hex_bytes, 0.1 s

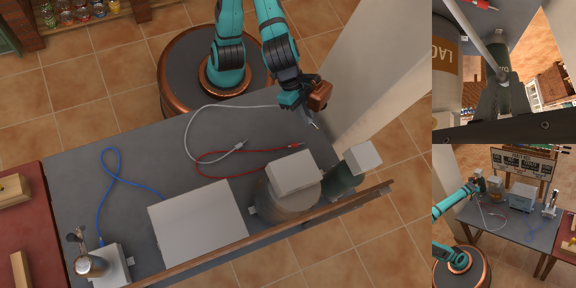R 335 938 451, 50 74 -45, 66 1 75, 15. Camera 1161, 6 93 35, 100 -7 0

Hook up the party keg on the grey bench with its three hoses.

76F8647FD8B07C689CFFA
